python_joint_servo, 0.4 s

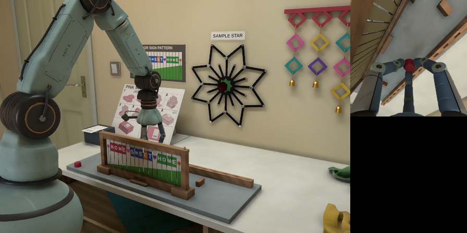R joints -1 21 118 0 33 -14, 413 10 124, 1 0 -100, 96 26 1, 23, tips 0 -18 147, 18 10 146, -18 11 147. Torso joints 283. Base. Camera -364 -849 522, 71 66 -24, 68 -73 -2
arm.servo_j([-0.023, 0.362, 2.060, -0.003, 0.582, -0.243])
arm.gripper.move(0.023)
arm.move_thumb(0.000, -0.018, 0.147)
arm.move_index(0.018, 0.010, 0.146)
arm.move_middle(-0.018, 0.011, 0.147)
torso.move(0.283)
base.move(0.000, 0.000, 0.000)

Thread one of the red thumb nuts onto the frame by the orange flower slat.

arm.servo_j([0.019, 0.217, 2.026, 0.004, 0.765, -0.765])
arm.gripper.move(0.008)
arm.move_thumb(0.000, -0.013, 0.145)
arm.move_index(0.012, 0.007, 0.143)
arm.move_middle(-0.011, 0.006, 0.144)
